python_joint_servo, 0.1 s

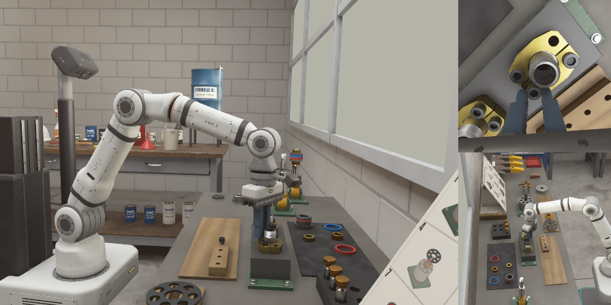R joints 10 25 82 0 72 22, 622 -102 91, 0 0 -100, -53 -85 0, 16. Torso joints 277. Base. Camera 679 -957 397, -16 98 -13, 99 17 2
arm.servo_j([0.178, 0.445, 1.437, -0.002, 1.256, 0.384])
arm.gripper.move(0.016)
torso.move(0.277)
base.move(0.000, 0.000, 0.000)

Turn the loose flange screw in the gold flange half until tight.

arm.servo_j([0.175, 0.451, 1.425, 0.005, 1.263, 0.864])
arm.gripper.move(0.031)
